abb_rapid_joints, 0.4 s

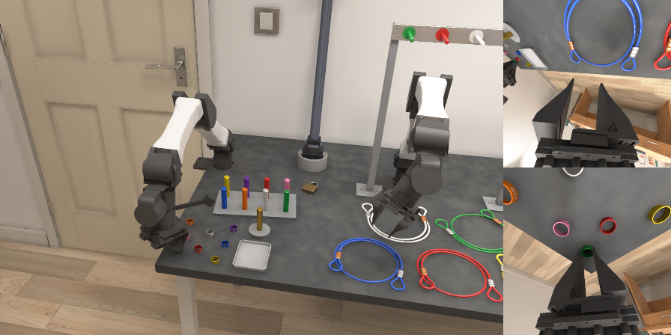R joints -3 48 61 67 93 29, 510 -307 15, 9 -5 -99, 53 85 0, 19. L joints 6 27 72 64 66 -15, 472 196 126, 22 -44 -87, 46 83 -30, 44. Camera 1351 49 797, -84 -16 -52, -19 98 0
T_ROB_R: MoveAbsJ [-2.5,47.7,60.6,66.6,92.8,29.4], vmax, fine, tool0;
T_ROB_R: g_MoveTo 19.2;
T_ROB_L: MoveAbsJ [6.2,27.1,71.5,64.1,65.7,-15.4], vmax, fine, tool0;
T_ROB_L: g_MoveTo 44.0;

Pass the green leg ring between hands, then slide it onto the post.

T_ROB_R: MoveAbsJ [-2.3,47.2,55.3,70.3,91.5,29.4], vmax, fine, tool0;
T_ROB_R: g_MoveTo 14.9;
T_ROB_L: MoveAbsJ [7.5,27.2,71.7,61.0,62.1,-17.6], vmax, fine, tool0;
